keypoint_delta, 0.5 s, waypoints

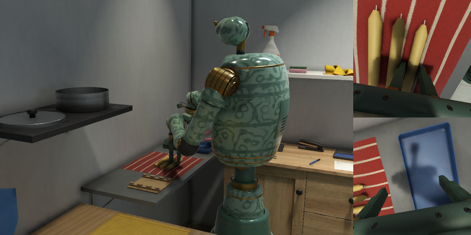R 50 542 2089, -23 96 13, 44 -2 90, 110. L -8 633 1830, -1 100 0, 90 1 -43, 28. Base. Camera 652, 0 21 98, 100 0 0

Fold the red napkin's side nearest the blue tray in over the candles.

R500500500 L498484500506499499496499504
